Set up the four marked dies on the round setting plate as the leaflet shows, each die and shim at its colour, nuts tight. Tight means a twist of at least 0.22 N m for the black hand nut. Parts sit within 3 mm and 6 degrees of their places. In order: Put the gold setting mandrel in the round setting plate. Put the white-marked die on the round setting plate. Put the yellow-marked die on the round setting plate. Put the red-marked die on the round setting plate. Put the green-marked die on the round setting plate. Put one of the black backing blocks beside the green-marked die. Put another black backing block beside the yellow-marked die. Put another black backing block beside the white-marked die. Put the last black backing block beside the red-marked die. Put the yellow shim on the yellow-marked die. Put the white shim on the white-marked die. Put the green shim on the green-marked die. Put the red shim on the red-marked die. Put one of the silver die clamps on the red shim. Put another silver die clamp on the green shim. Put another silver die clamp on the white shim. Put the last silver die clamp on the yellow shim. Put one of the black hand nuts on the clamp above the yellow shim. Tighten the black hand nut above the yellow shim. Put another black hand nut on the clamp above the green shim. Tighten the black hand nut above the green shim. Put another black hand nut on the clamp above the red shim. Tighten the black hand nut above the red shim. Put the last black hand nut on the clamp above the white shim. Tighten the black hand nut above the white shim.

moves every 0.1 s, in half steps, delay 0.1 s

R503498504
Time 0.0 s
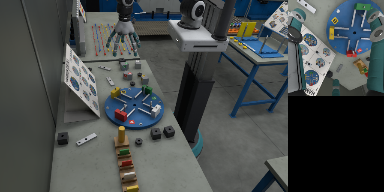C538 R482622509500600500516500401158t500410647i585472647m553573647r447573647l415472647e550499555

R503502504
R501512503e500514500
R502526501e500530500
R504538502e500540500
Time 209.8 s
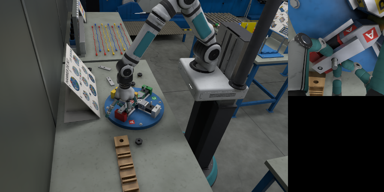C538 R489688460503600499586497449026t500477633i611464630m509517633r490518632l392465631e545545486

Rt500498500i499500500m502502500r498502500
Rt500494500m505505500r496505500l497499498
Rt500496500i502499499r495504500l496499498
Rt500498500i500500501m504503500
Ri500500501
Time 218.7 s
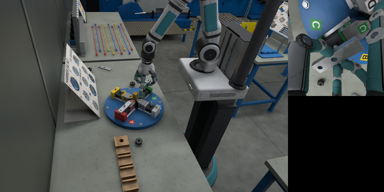C538 R515677505500600500414500551023t500479633i597469642m509517632r491517632l411471645e572530508

Rl488496493
Ri506498496l488496492
Rt500518485i506498496l489497492
Ri505498496m502483490l490497492
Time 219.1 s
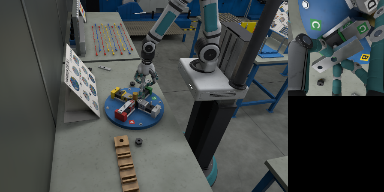C538 R515677505500600500414500551023t500479633i602467638m509516632r491517632l399467638e572530508

Ri505498495l490497492
Ri505498495
Ri505499495
hold
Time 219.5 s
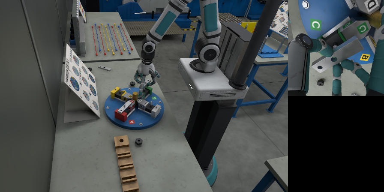C538 R515677505500600500414500551023t500479633i608465633m509516632r491517632l389464630e572530508

hold
hold
hold
R500498504
hold
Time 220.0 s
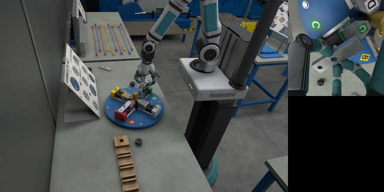C538 R515677505500600500414500551023t500479633i611464631m509516632r491517632l388464629e571530508

hold
R502498501
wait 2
R502502501499500502500
R500506500500500504500
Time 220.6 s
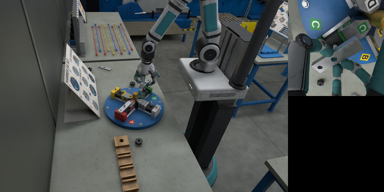C538 R514677506499600500414499551023t500479633i611464631m509516632r491517632l388464629e571530508

R500508500502500505500
R500508500
R502510501
R501510503
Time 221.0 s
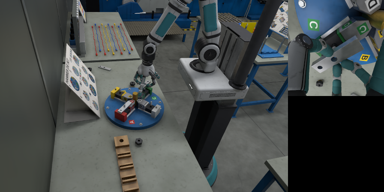C538 R514679505497600501414497551023t500479633i611464631m509516632r491516632l388464629e569530507

R501508503
R501508503
R502510501
R502510501
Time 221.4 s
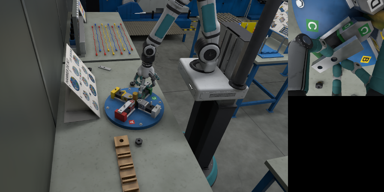C538 R514682506497600501414497551023t500479633i611464631m509516632r491516632l388464629e566531507

R502508501
R501508503
R502508501
R502508501
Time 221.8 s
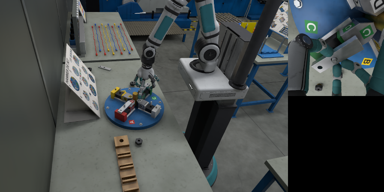C538 R514685506497600501414497551023t500479633i611464631m509516632r491516632l388464629e564532507

R502508501
R501508503
R501506503
R502502501
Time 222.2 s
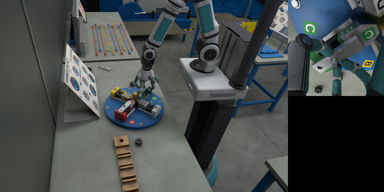C538 R514687506497600501414497551023t500479633i611464631m509516632r491516632l388464629e561533507

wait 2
R502502501t500515488i501500499m500487492r500487492
Rt500506496m500495497r500495497
R502500501t500499500i500500501m500500501r500500501
Ri499500501m501501500r499501500
Rt500499500i499500501
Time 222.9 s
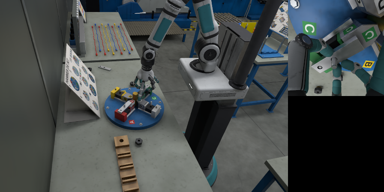C538 R514687505497600501414497551024t500478633i612464630m509517632r491517632l388464629e561533507

Rt500499500m501501500r499501500
Rt500497500m502502500r498502500
Rt500494500i501500499m505505500r495505500
Rt500496499m505504500
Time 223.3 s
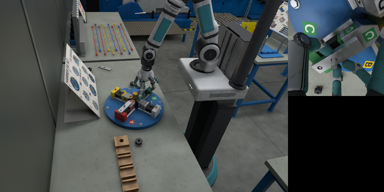C538 R514687505497600501414497551031t500474633i611464631m511519632r488519632l388464629e561533507

Rt500499500i502499499l499500500
Rt500501500r498501501
Rm501500500
hold
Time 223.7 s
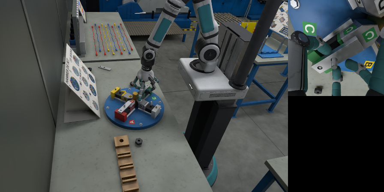C538 R514687505497600501414497551038t500473633i613463629m515522632r485522633l387464629e561533507

hold
R501476503t500499500m501501500r499500500
R498452508500504500500
R480440528498520499500
R457444550498538499500
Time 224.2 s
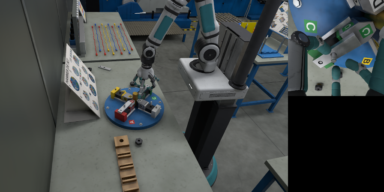C538 R513681507497600501416497554039t500472633i613463629m516522632r484522633l387464629e569531508

R438472573498556499500
R426506585498568499500
R426526585498568499500
R434530576498558499500
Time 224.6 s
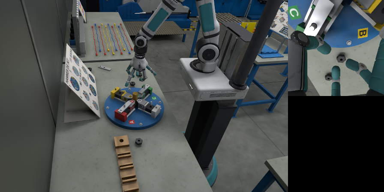C538 R499677522498600500446499584040t500472633i613463629m516523632r484522633l387464629e559534514

R459534551500538500500
R483534523502518501500
R497522505502506501500
hold
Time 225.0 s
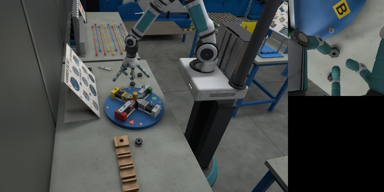C538 R491684531499600500468500595040t500472633i613463629m516523632r484522633l387464629e550539518

hold
hold
hold
B500499500
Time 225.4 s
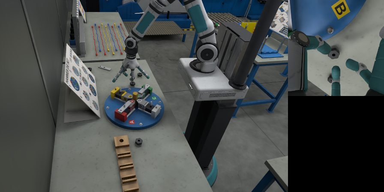C538 R491684531499600500469500595040t500472633i613463629m516523632r484522633l387464629e550539518

B504493500
B511481500
B518468500
B524458500
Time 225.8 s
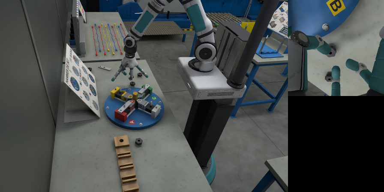C538 R486684537498600500468499595040t500472633i613463629m516523632r484522633l387464629e545539525

B527452500
B528450501
B527453501
B523459500
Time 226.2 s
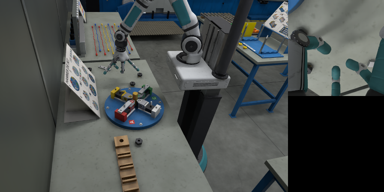C538 R470685556499600500468500595040t500472633i613463629m516523632r484522633l387464629e530539544

B517469500
B510482500
hold
hold
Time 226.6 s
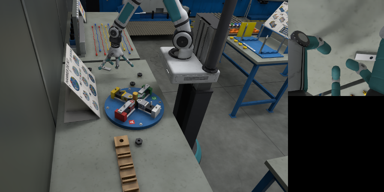C538 R464685565499600500468500595040t500472633i613463629m516523632r484522633l387464629e524539552

hold
hold
hold
hold
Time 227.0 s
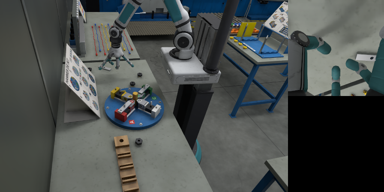C538 R464685564499600500468500595040t500472633i613463629m516523632r484522633l387464629e523539551

hold
hold
R492504511500510500500
R477512526500520500500
R462520541498532499500
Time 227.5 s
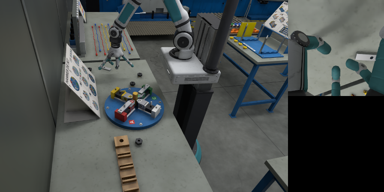C538 R463685566499600500473500596040t500472633i613463629m516523632r484522633l387464629e521541553

R454524552498542499500
R443530563500550500500
R439532567500556500500
R443528563501552498500
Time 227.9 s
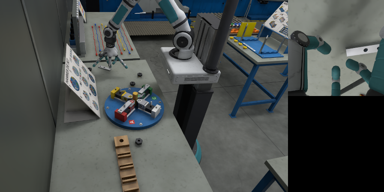C538 R451691577500600499506501600040t500472633i613463629m516523632r484522633l387464629e510550560

R453524554500544500500
R466518538502532501500
R478510524502520501500
R489502512502510501500
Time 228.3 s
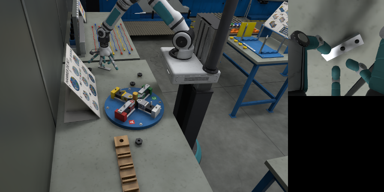C538 R441697587501600500536500593040t500472633i613463629m516523632r484522633l387464629e504558565

hold
hold
hold
hold
hold
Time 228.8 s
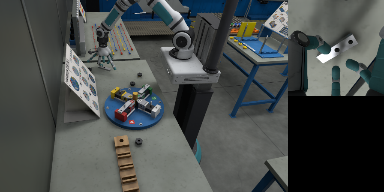C538 R440697588500600500538500592040t500472633i613463629m516523632r484522633l387464629e504558565

R501498498
hold
R501498498
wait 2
R505512503
R506526506500502500500
R505530507
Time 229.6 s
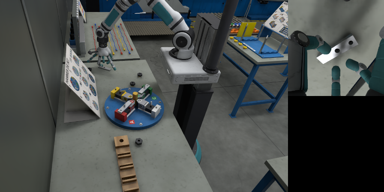C538 R440699588500600500538500592040t500472633i613463629m516523632r484522633l387464629e503560566

R504528505
R505524503
R502518501
R502510501
